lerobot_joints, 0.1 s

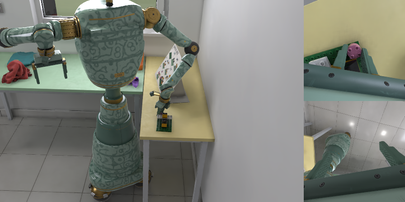R joints 112 77 -90 114 151 -133 87, 361 -391 528, 1 0 -100, 0 -100 0, 110. L joints 42 49 -106 99 66 -55 -68, 204 247 32, -17 -10 -98, -53 85 1, 30. Torso joints 477. Base. Camera 1621 -495 1233, -74 36 -57, 42 91 2
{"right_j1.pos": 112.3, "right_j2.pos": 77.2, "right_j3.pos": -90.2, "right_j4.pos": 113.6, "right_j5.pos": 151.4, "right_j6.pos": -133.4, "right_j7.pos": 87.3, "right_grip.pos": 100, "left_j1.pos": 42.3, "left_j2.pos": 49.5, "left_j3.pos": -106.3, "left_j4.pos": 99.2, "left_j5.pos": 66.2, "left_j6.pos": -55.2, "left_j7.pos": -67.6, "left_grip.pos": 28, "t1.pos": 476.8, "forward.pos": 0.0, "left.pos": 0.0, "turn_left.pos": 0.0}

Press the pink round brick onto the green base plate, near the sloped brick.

{"right_j1.pos": 112.3, "right_j2.pos": 77.1, "right_j3.pos": -90.3, "right_j4.pos": 113.5, "right_j5.pos": 151.4, "right_j6.pos": -133.4, "right_j7.pos": 87.3, "right_grip.pos": 100, "left_j1.pos": 41.7, "left_j2.pos": 48.5, "left_j3.pos": -106.3, "left_j4.pos": 97.4, "left_j5.pos": 65.9, "left_j6.pos": -54.3, "left_j7.pos": -68.2, "left_grip.pos": 0, "t1.pos": 476.6, "forward.pos": -0.1, "left.pos": 0.1, "turn_left.pos": 0.0}
